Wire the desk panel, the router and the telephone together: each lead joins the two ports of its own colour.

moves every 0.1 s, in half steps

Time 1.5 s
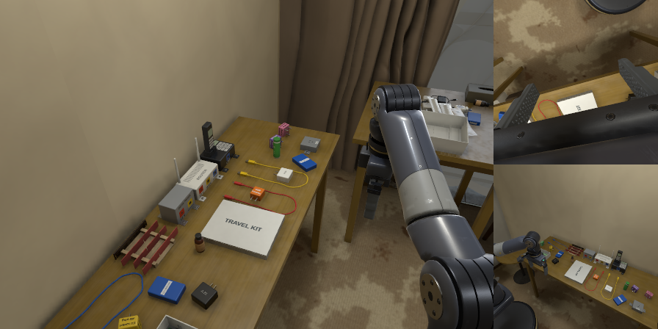C536 R565636400500600499457499410110e566603319

hold
R500496500
R500488500e500490500
R499478498e499476498
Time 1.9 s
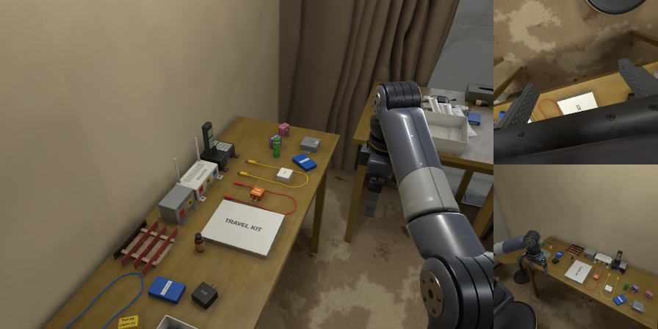C536 R565634400500600499457499410110e566602319

R499470498e499466498
R500462500e500462500
R500452500e499460503
R500446500e500460504
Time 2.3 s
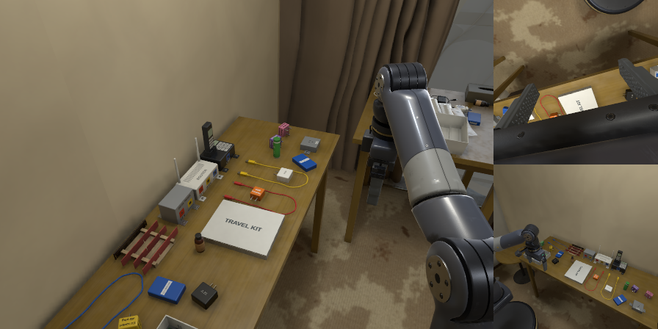C536 R565626400500600499457499410110e566594319

R499454498e501460502
R499460498e500460500
R500460500e500460500
R500458500e500458500
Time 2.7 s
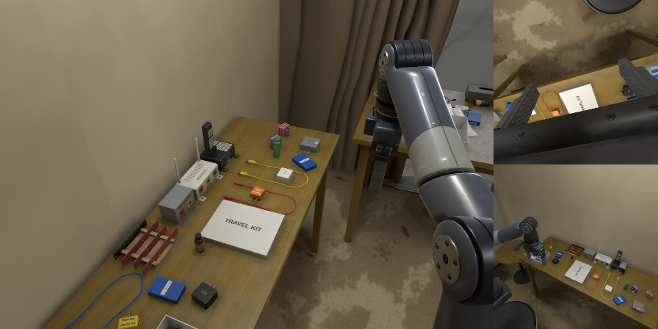C536 R565615400500600499457499410110e566585320

R502458499e500458500
R501458497e499458498
R499460498e500460500
R499462498e500460500
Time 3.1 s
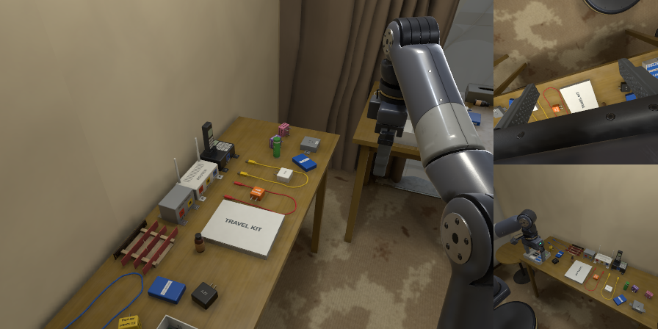C536 R565606400500600499457499410110e566576320

R500460500e500460500
R500458500e500460500
R500458500e500460500
R499460498e500460500
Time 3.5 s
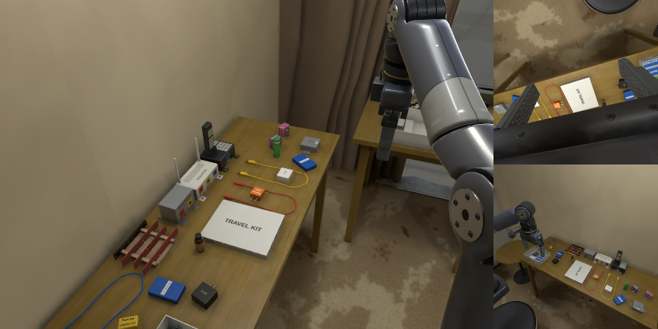C536 R565598400500600499457499410110e566567320

R499462498e499460498
R500462500e499460498
R500460500e500458500
R500458500e500458500
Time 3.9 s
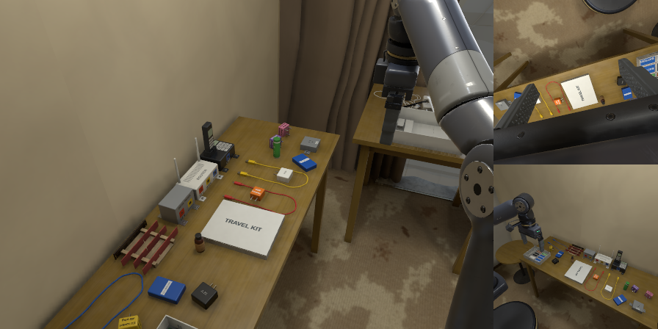C536 R565589400500600499457499410110e566558320

R499460498e501456497
R499468498e500456496
R499480498e500470496
R500490500e501486497
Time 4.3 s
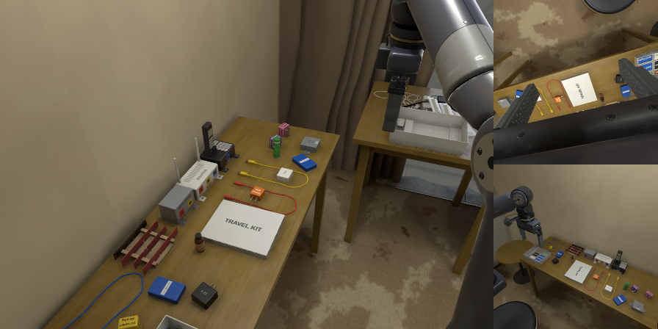C536 R565582400500600499457499410110e566549319

hold
hold
hold
B501498500
B505492500
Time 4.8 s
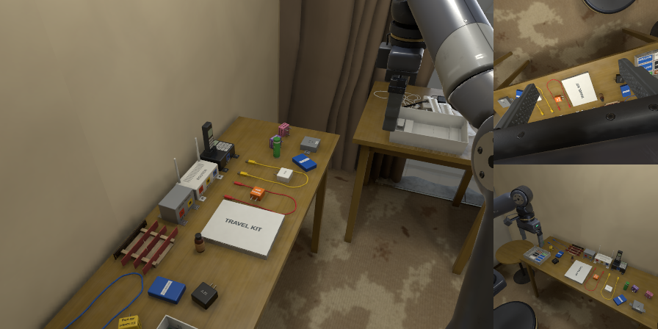C536 R565582400500600500457499410110e566549319

B510484500
B514477501
B518471501
B522464501
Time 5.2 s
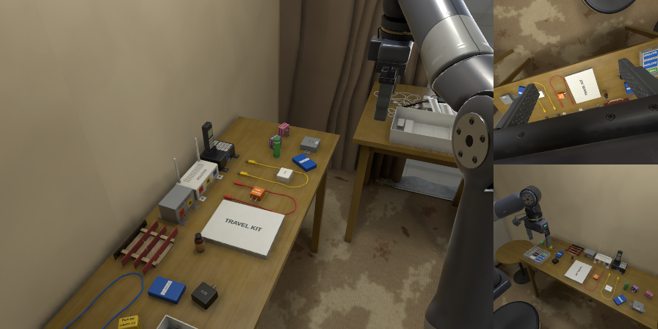C536 R563582411500600500457499410110e565549330

B526458500
B529453501
B531450501
B533446501
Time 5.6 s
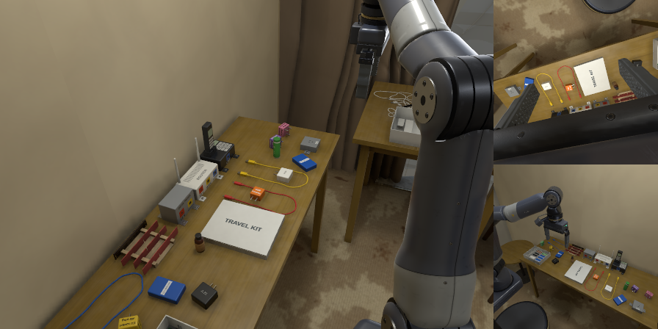C536 R560582434500600500457499410110e562549354

B534444501
B536442501
B536442501
B536442501
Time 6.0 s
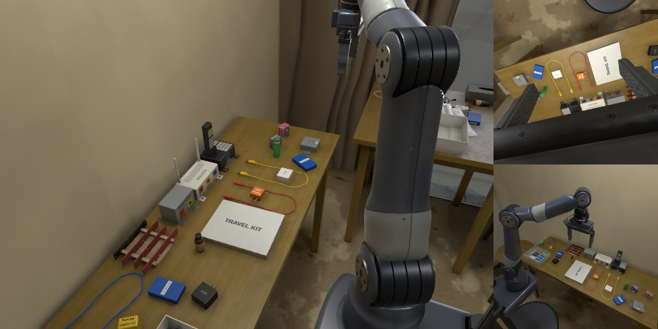C536 R556582464500600500458499409110e559549384

B535443501
B534445501
B533448501
B530452501
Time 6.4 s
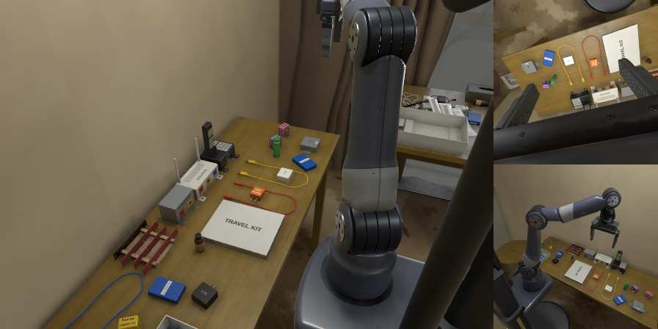C536 R552582493500600499458499409110e555549412

R500498496 B527456501
B523462501
B520468501
B516475501
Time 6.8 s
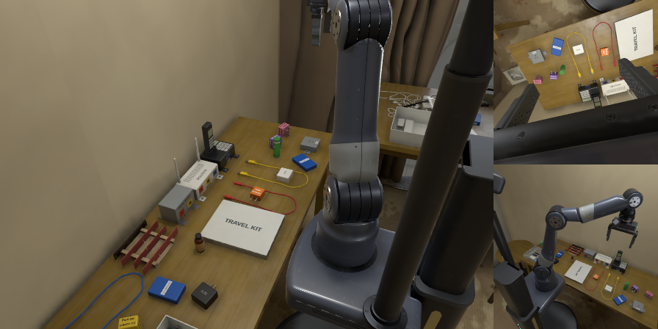C536 R550582511500600499458499409110e552549432

B512481500
B507488500
hold
hold
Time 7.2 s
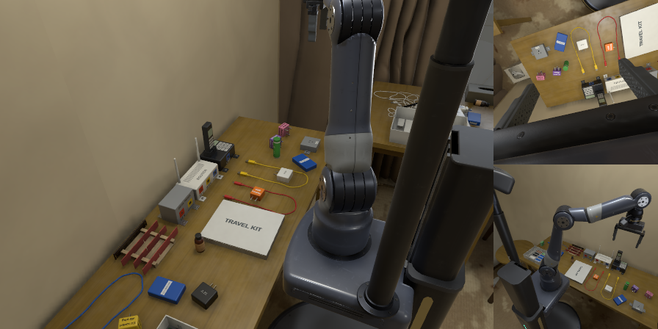C536 R549582520500600499458499409110e551549439

hold
hold
hold
R492514497500500500460
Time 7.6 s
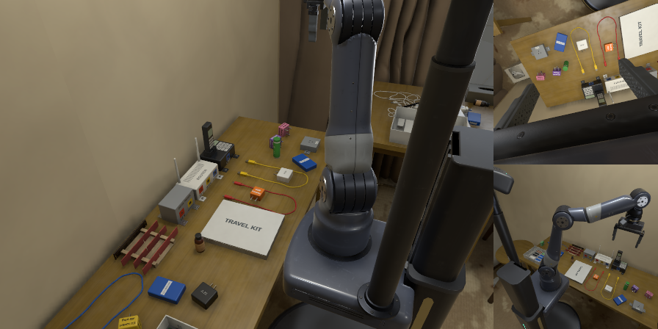C536 R549582519500600499458499409110e551549439

R480530492502500499460
R465550489502500499460
R454568485500500500460
R450578485500500500460
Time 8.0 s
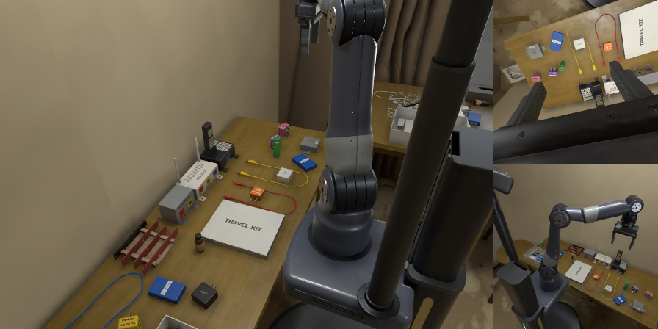C536 R543591518500600500458500409088e550548434

R447582484500500500460
R444584483501500502460
R444584483501500502460
R446582482500500500468
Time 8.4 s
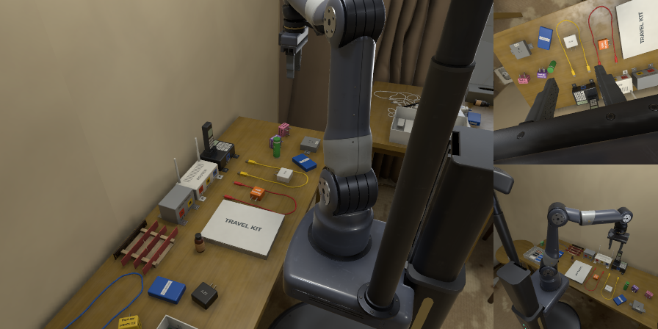C536 R530612514500600500458500409047e548547431

R444584483
R445582485
R447582484
R447582484
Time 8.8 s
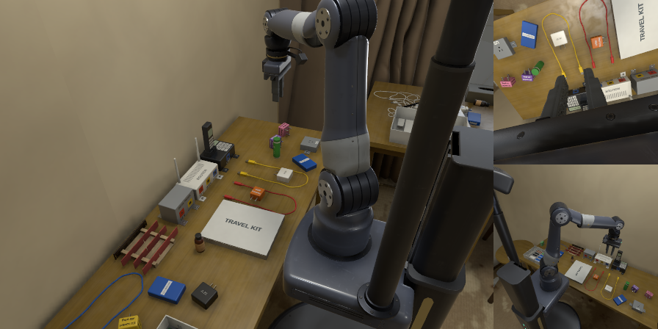C536 R517630510501600500458500409024e545548433

R447582484
R444584483
R444584483
R447582484
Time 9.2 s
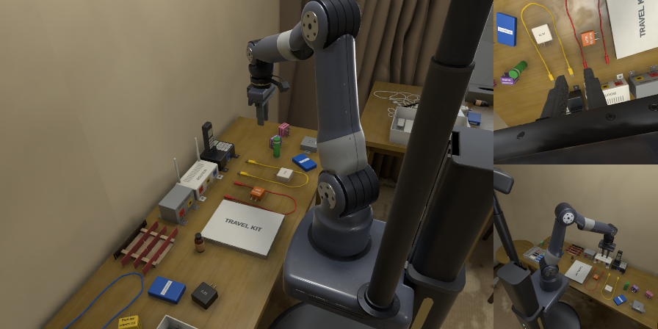C536 R505649507501600500458500409024e538550440

R447580484
R446582482
R447582484
R447582484
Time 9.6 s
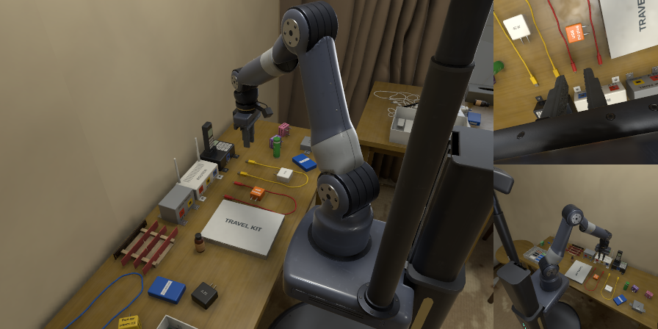C536 R493668503501600500458500409024e529556448

R446582482
R446582482
R447580484
R453574486
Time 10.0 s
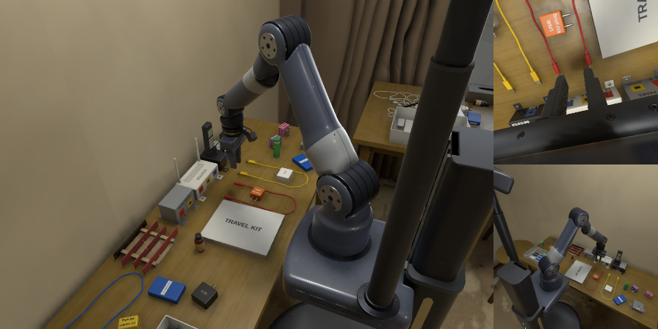C536 R483684500501600500458500409024e516565455

R458564488
R470544490
R483528493499498503500
R492512497
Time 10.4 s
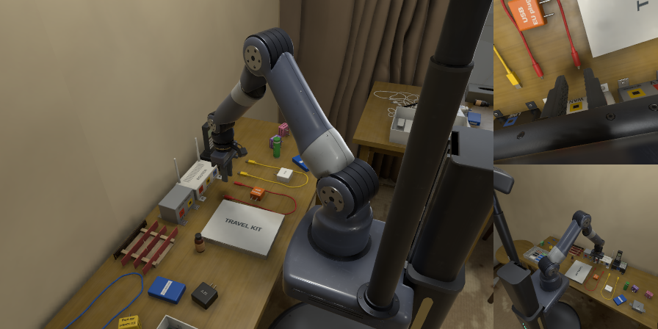C536 R474697498501600500458500409024e509571459

R499504498501500502500
R502498499
hold
hold
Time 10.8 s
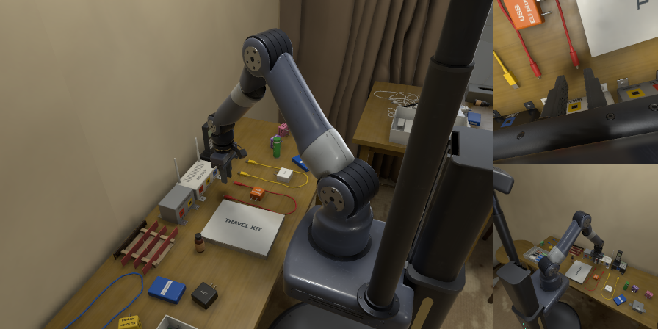C536 R474698497500600500458500409024e509572459

hold
R502498499
hold
R502498499
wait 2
R502514499500500500504
R502534499
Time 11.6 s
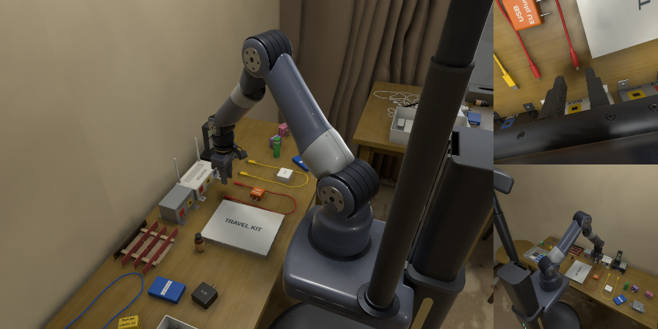C536 R474700497500600500458500409028e508572459

R501558502
R501574502499500498500
R503574501
R503564501
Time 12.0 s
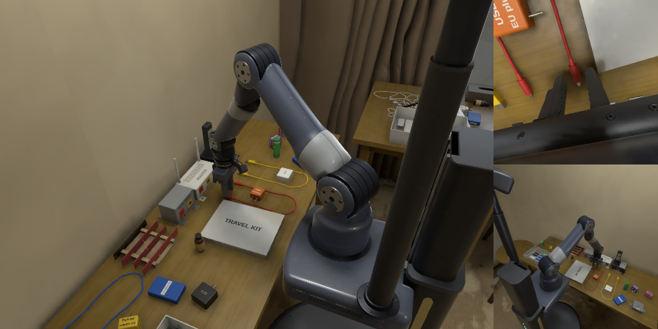C536 R474716498501600499458500409028e502582465

R503544501
R502528499
R502512499
hold
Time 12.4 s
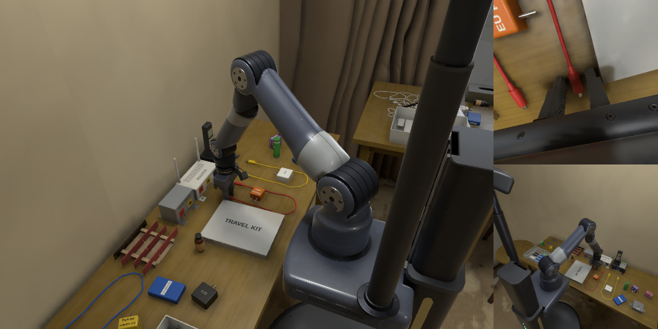C536 R474721498501600499458500409028e500587468

hold
R500498500498500501472
hold
hold
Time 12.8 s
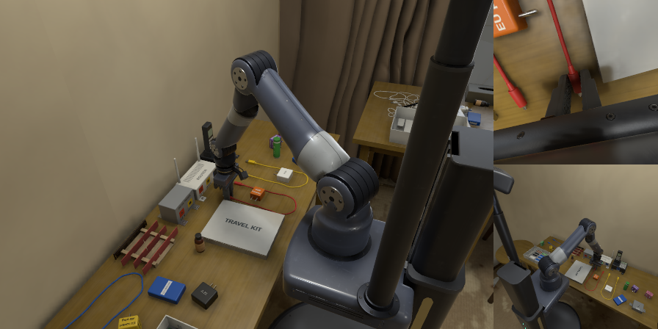C536 R474721498500600499458499409013e500587468

hold
hold
hold
R502496499
R502480499
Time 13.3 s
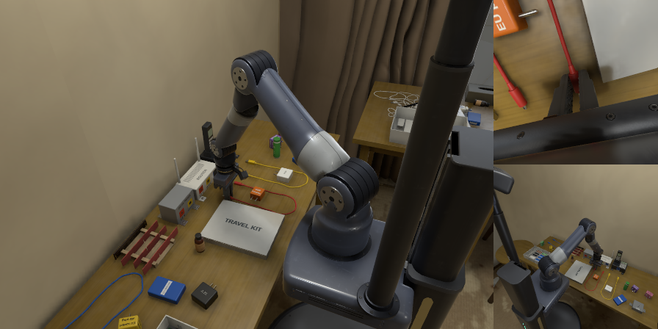C536 R474721498500600499458499409011e500587468

R503460501
R502432504
R502410504
R503396505
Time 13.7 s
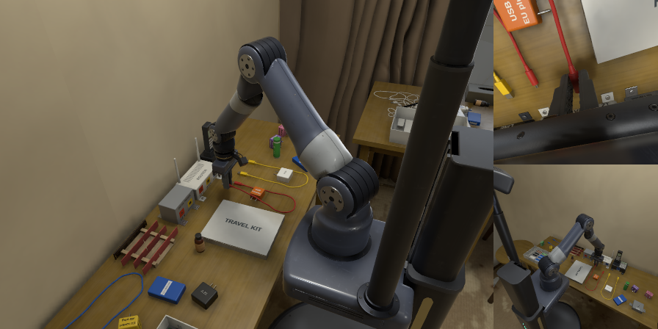C536 R474704499500600499458499409011e505578463

R502394508
R500394509
R501394506
R501394506
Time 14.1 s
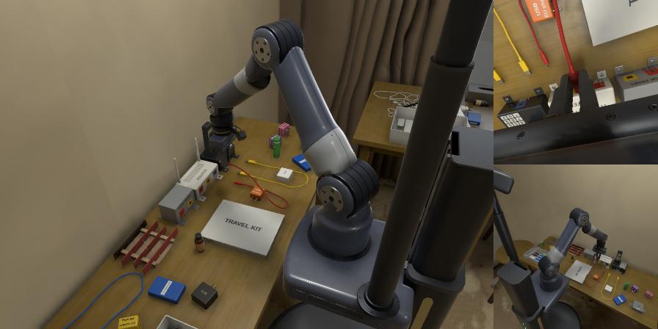C536 R474684500500600499458499409011e514566455

R502394508
R502392508502500499500
R502394508
R499394507
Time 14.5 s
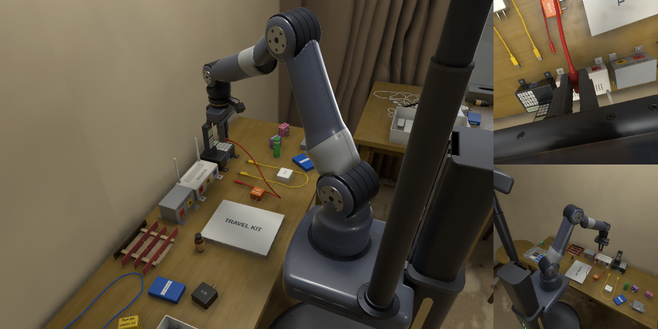C536 R474657503500600500458500409011e522558447

R497396504
R493410495
R486432485
R473470473
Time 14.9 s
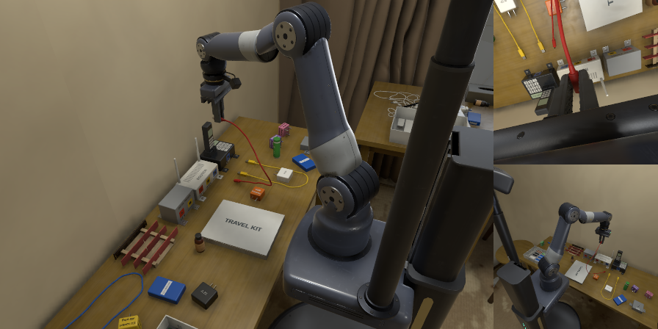C536 R471639501500600500458500409011e525554441

R464506460
R459542451
R459568447
R460582448
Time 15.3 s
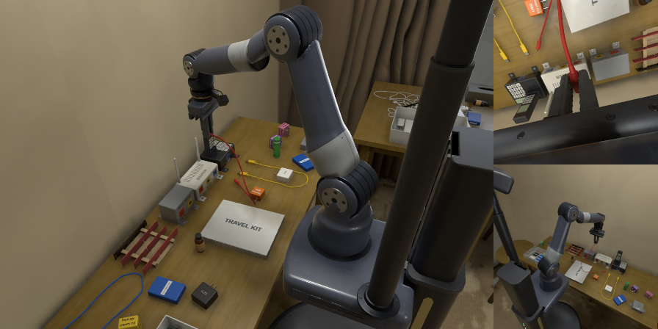C536 R463648491501600500458500409011e521555439

R463586449
R465586453
R467588456499500503500
R471592461
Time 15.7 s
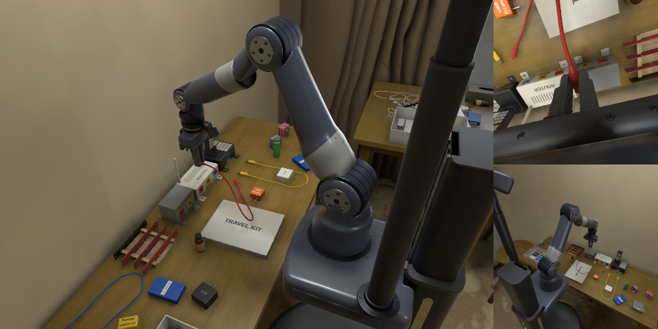C536 R455668481501600499458500409011e511560440

R473596464
R475596468
R478598471
R482598473
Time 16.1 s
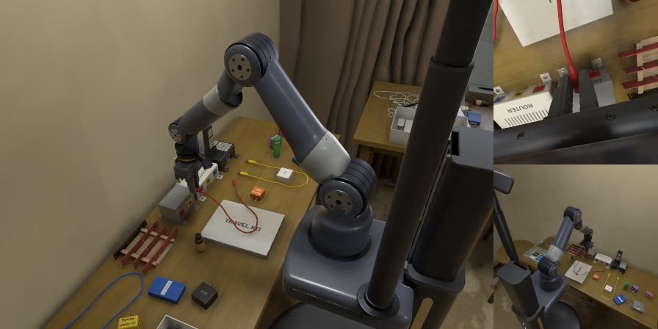C536 R449689474500600499458500409011e499569443

R484600477
R483592480
R484578486
R484556495
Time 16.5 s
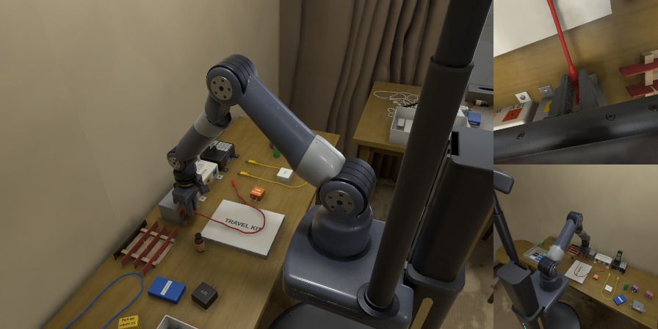C536 R445712469501600499458500409011e488582446

R487532500
R494514501
hold
hold
hold
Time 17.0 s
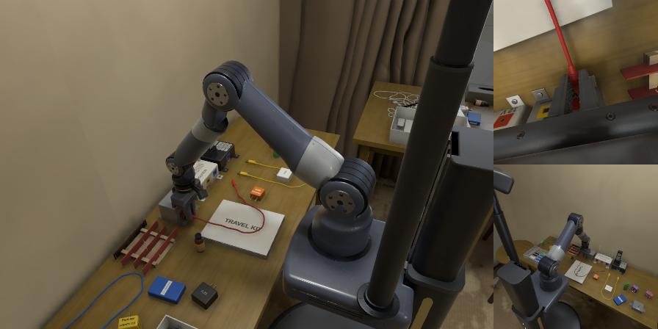C536 R443715469500600499458500409011e485586447

hold
R494498505
R488500508501500502500
R486500507
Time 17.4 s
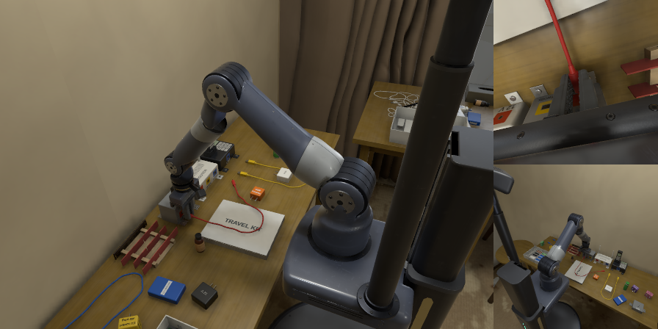C536 R441715471500600500458500409011e485586447

R486498507502500504500
R486498507
R482498509502500504500
R478498509
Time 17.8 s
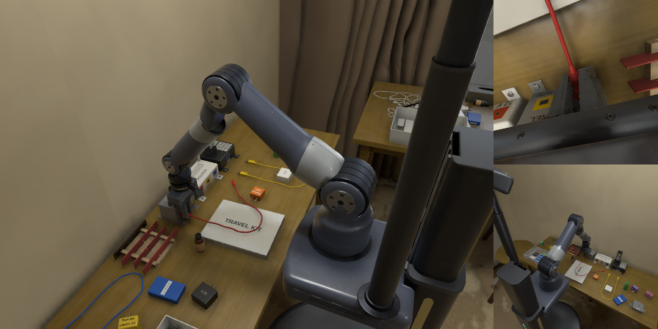C536 R440715471500600500458500409011e484588447

R476498510503500505500
hold
hold
hold
R481498507
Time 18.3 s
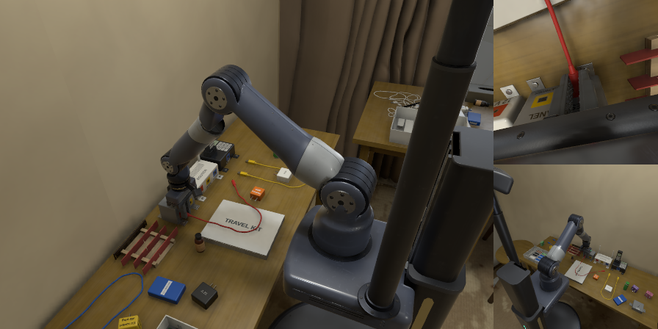C536 R439715472500600500458500409011e484588447

R478498509
hold
hold
R493500504501500506500
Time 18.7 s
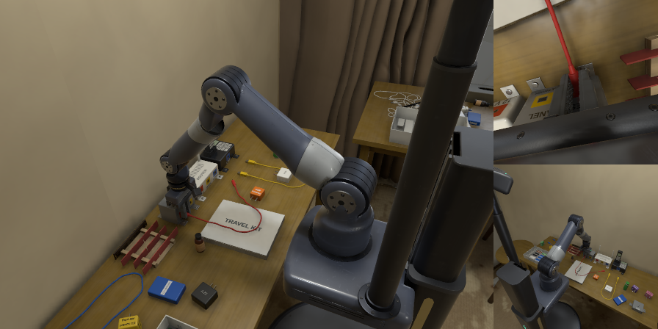C536 R439715472501600500458500409011e483589447

R504500498502500504500
R505500497501500502500
R505498497
hold
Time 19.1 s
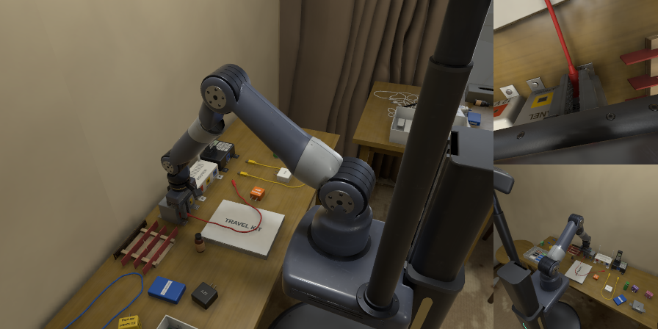C536 R439715472499600500458500409011e484588447

hold
R505498497500500500523
hold
R504498498
hold
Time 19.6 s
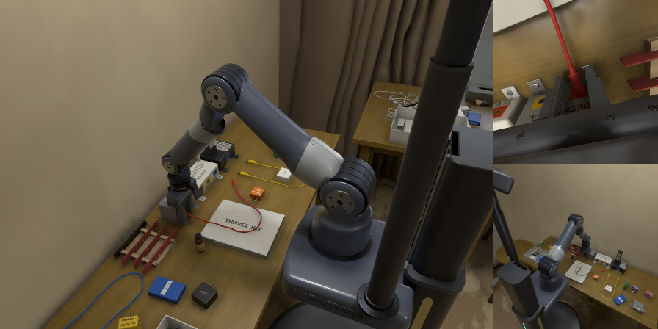C536 R439715471499600500458500409033e484588447

hold
hold
R504490500
R508472503499500498500
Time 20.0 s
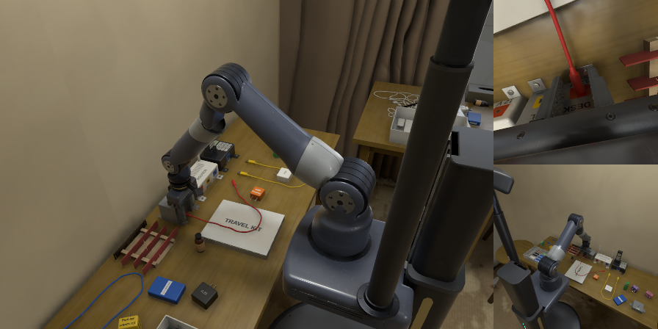C536 R439714471499600500458500409034e484587447

R521460519499510498500
R541458544500526500500
R558468565500538500500
R566484577500542500500
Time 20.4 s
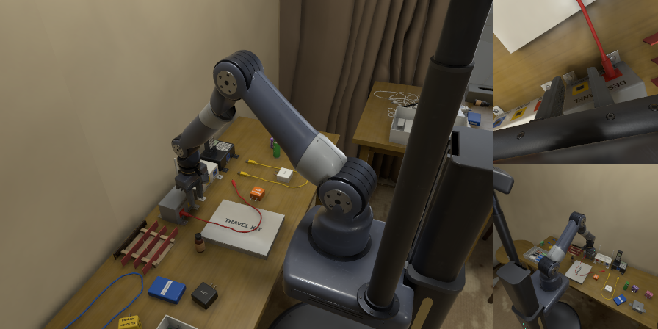C536 R449706482500600500440500420034e491581451

R568498582500544500500
R572500585500544500500
R571500583500542500500
R570500585500544500500
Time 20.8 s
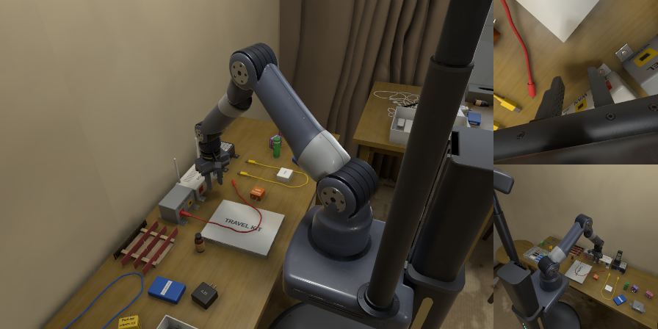C536 R463706498500600499419499441034e500581462

R566500581500544500500
R562500574502542499500
R551500557502536499500
R536500540500524500500
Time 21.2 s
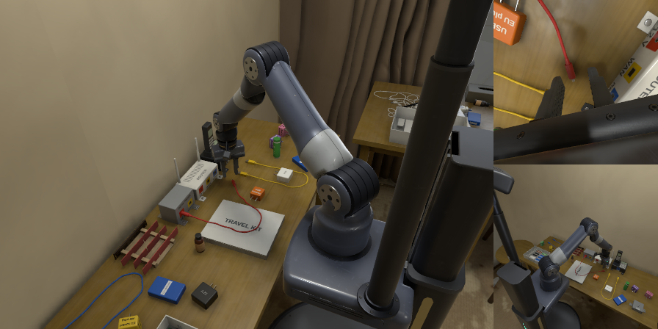C536 R477707516500600499404500471034e508583470

R521500523500512500500
hold
hold
hold
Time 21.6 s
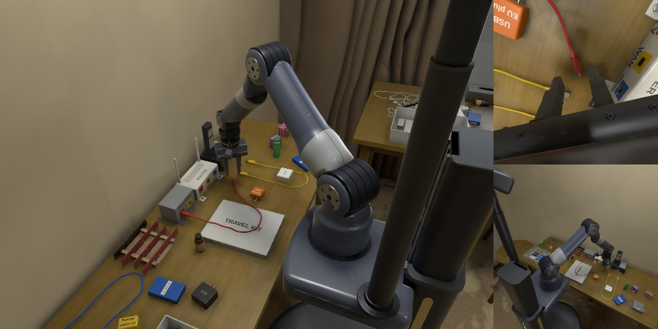C536 R478707518500600499403500474034e510583472

hold
hold
hold
R499498498
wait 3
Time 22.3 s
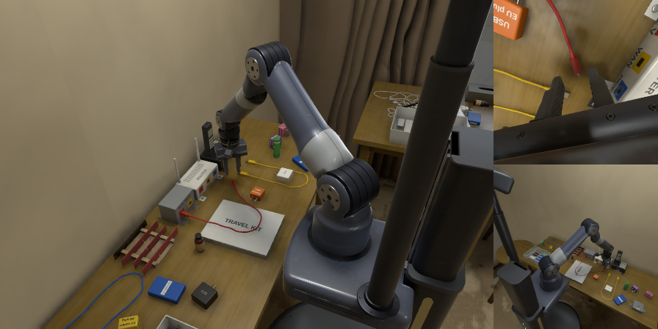C536 R478707517500600499403500474034e509583472

R502516499
R502534499
R502550499
R503558496
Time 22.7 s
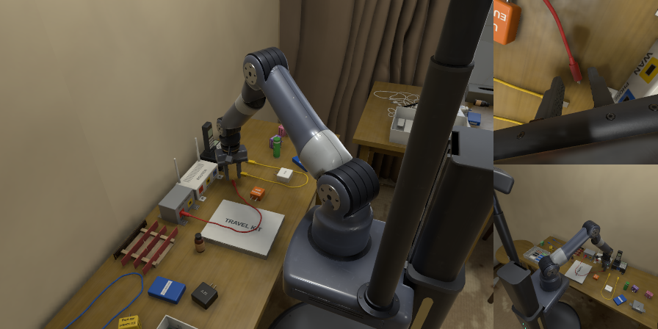C536 R478715517500600499403500474034e508588474

R501548497
R501530497
R502514499
hold
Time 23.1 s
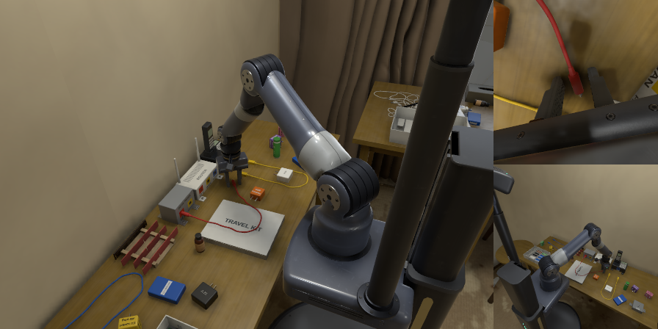C536 R478722517500600499403500474034e506593477

hold
hold
R502498499500500500466
hold
hold
